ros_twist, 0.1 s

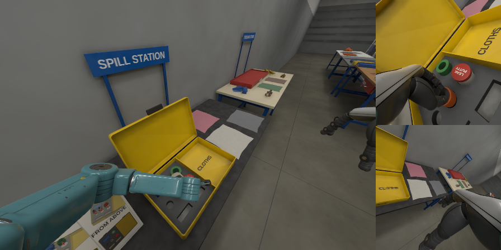R 400 -334 468, 0 0 -100, 100 0 0, 96, tips 15 -12 123, 21 106 124, 4 106 125. L 404 107 85, 0 0 -100, -71 -70 0, 14, tips 15 -31 124, 22 -60 125, 4 -61 125. Base. Camera 115 15 701, 79 14 -60, 17 -99 0

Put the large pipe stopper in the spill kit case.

right_twist: {linear: {x: 0.000, y: 0.000, z: 0.000}, angular: {x: 0.00, y: 0.00, z: 0.00}}
right_gripper: {position: 0.096}
right_thumb: {thumb_x: 0.000, thumb_y: 0.000, thumb_z: 0.000}
right_index: {index_x: 0.000, index_y: 0.000, index_z: 0.000}
right_middle: {middle_x: 0.000, middle_y: 0.000, middle_z: 0.000}
left_twist: {linear: {x: -0.007, y: -0.002, z: -0.017}, angular: {x: 0.00, y: 0.00, z: 0.00}}
left_gripper: {position: 0.000}
left_thumb: {thumb_x: 0.000, thumb_y: 0.000, thumb_z: 0.000}
left_index: {index_x: 0.000, index_y: 0.000, index_z: 0.000}
left_middle: {middle_x: 0.000, middle_y: 0.000, middle_z: 0.000}
cmd_vel: {linear: {x: 0.000, y: 0.000}, angular: {z: 0.00}}
